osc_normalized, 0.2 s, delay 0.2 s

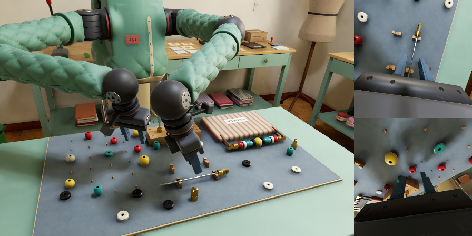R 766 -228 69, -27 23 -94, -64 -76 0, 40. L 952 -123 72, 4 35 -94, 99 -11 0, 30. Camera 1409 -411 500, -79 39 -48, 43 90 4

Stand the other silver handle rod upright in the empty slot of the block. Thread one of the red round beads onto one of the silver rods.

[0.001, 0.001, 0.007, 0.000, 0.000, 0.001, 0.27, -0.003, -0.005, -0.003, 0.000, 0.000, 0.001, 0.45]
